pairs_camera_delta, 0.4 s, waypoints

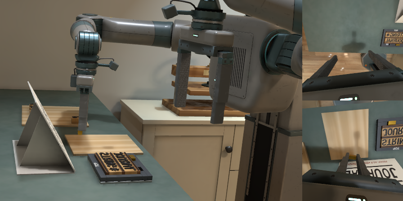R -215 78 1482, -9 98 20, 9 21 -97, 29. L 97 18 978, -9 98 20, -46 -22 86, 128. Base. Camera 467, 9 -98 -20

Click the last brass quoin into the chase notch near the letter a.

R: position x=+95 y=+22 z=-96 rotation rx=+0.2 ry=-6.3 rz=-1.7 grip=-8 | L: position x=+0 y=+1 z=-1 rotation rx=+0.1 ry=+0.0 rz=+0.0 | base forward=+0 left=+0 turn_left=+0.0
